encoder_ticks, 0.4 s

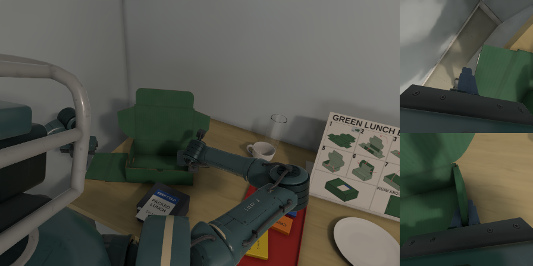R joints 92 53 -110 101 -127 52 -116, 579 -269 26, 60 -1 -80, 0 -100 1, 9. L joints 60 17 -52 75 -132 100 -138, 570 121 10, 14 0 -99, 1 -100 0, 0. Torso joints 375. Base. Camera -162 -225 719, 80 -6 -59, -1 -100 9
3100,2654,799,3197,608,2635,731,9,2735,2244,1451,2897,551,3190,476,0,375,0,0,2048

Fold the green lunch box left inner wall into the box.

3078,2651,791,3193,555,2622,767,8,2741,2230,1445,2883,549,3188,480,0,375,0,0,2048
